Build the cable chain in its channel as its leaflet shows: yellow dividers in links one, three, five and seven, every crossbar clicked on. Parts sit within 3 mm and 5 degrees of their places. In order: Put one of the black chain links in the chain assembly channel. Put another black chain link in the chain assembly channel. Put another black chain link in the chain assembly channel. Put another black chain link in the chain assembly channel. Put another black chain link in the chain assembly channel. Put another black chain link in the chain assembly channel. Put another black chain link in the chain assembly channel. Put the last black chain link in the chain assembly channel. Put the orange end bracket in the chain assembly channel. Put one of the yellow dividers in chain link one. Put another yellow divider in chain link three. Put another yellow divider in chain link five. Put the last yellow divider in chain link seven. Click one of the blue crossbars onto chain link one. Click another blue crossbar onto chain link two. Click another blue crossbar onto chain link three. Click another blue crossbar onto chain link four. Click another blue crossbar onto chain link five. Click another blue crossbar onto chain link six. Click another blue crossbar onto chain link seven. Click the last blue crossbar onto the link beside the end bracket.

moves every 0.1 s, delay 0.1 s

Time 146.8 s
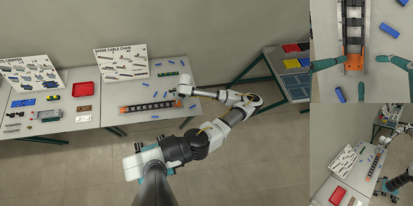C569 R544757361500600501536499593074t500457700i538522699m463521699e620670313

R464493568t500511500i491494500m510495500e456515548
R463496570t500512500i490494500m510494500
R462497571t500513500i490494500m510494500
R462498571t500513500i490494500m510494500
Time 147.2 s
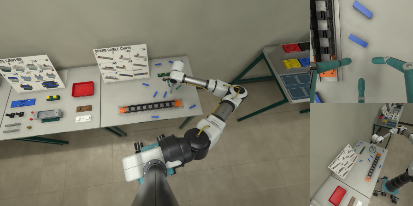C569 R533756383500600500537500593046t500472700i527515699m474515699e605674328

R462498571t500513500i490494500m510494500
R463499570501501500500t500506500i491495500m509495500e439504538
R463499570t500503500i496498500m504498500
R466503566t500502500
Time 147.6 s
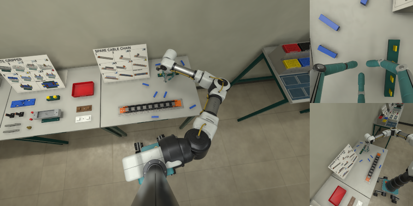C569 R521756405500600499538501593022t500483700i515509699m485508699e586677341

R469509558t500501500i498499500m501500500
R477515544
R485520528m501499500
R493519514
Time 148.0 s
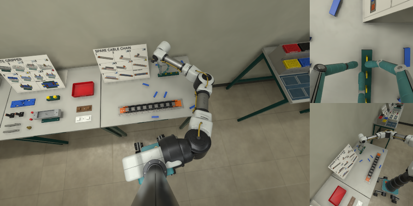C569 R514760421500600499538501593019t500484700i514508699m486508699e568678347

hold
R499506500
hold
hold
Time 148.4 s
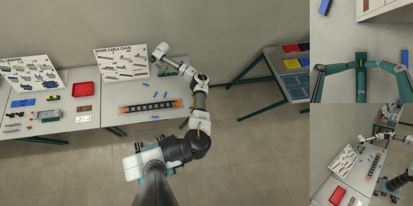C569 R513764423500600500538500593019t500484700i514508699m486508699e566680348

hold
R500498499
hold
hold
R500498499
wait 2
R501502498500499500500
R501506498500498500500
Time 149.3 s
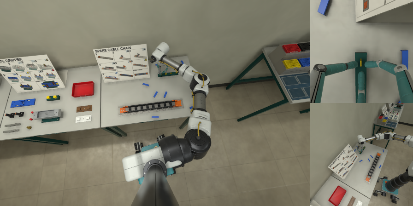C569 R513764423500600500538500593019t500484700i514508699m486508699e566680347

R501509498
R500509498
R499508498
R499506498t500503499i498499500m502499500
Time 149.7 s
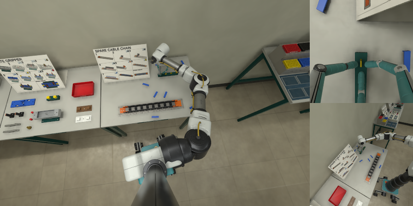C569 R513766423500600500536500593019t500484700i514508699m486508699e565681347

Rt500504499i497498499m503498499
Rt500508498i492495497m508495497
Rt500501500i499500500m501500500
Rt500503499i496498499m504498499
